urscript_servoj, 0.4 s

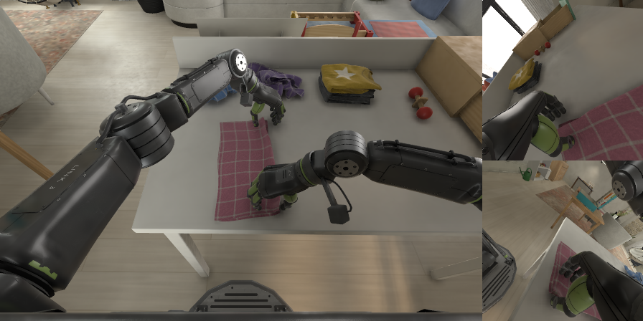R joints 62 51 -80 126 77 -53 -15, 328 -74 871, 0 1 -100, 8 100 1, 44, tips 15 17 125, 21 76 125, 4 77 126, -12 73 122, -28 78 110. L joints 75 -6 -73 28 96 -61 -55, 610 -79 872, 0 1 -100, -20 98 1, 45, tips 14 -17 125, 21 -76 125, 4 -77 125, -13 -75 122, -28 -77 110. Torso joints 416. Base. Head 0 54. Camera 97 -2 1375, 59 0 -81, 0 -100 0
servoj([1.0743, 0.8970, -1.4046, 2.2008, 1.3475, -0.9268, -0.2686]) # right
rq_move(137) # right
set_thumb([0.015, 0.017, 0.125]) # right
set_index([0.021, 0.076, 0.125]) # right
set_middle([0.004, 0.077, 0.126]) # right
set_ring([-0.012, 0.073, 0.122]) # right
set_little([-0.028, 0.078, 0.110]) # right
servoj([1.3165, -0.1056, -1.2785, 0.4828, 1.6809, -1.0665, -0.9569]) # left
rq_move(136) # left
set_thumb([0.014, -0.017, 0.125]) # left
set_index([0.021, -0.076, 0.125]) # left
set_middle([0.004, -0.077, 0.125]) # left
set_ring([-0.013, -0.075, 0.122]) # left
set_little([-0.028, -0.077, 0.110]) # left
set_torso([0.416])
set_base([0.000, 0.000, 0.0000])
set_head([-0.0005, 0.9415])

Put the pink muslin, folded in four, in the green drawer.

servoj([1.0672, 0.9600, -1.3966, 2.2216, 1.3612, -0.9159, -0.2873]) # right
rq_move(134) # right
set_thumb([0.015, 0.016, 0.124]) # right
set_index([0.021, 0.077, 0.126]) # right
set_middle([0.004, 0.078, 0.125]) # right
set_ring([-0.013, 0.077, 0.121]) # right
set_little([-0.028, 0.080, 0.110]) # right
servoj([1.3302, -0.1322, -1.3500, 0.4859, 1.7061, -1.0008, -0.8514]) # left
rq_move(134) # left
set_thumb([0.015, -0.016, 0.124]) # left
set_index([0.021, -0.077, 0.125]) # left
set_ring([-0.013, -0.077, 0.121]) # left
set_little([-0.027, -0.079, 0.109]) # left
set_base([0.000, 0.000, 0.0001])
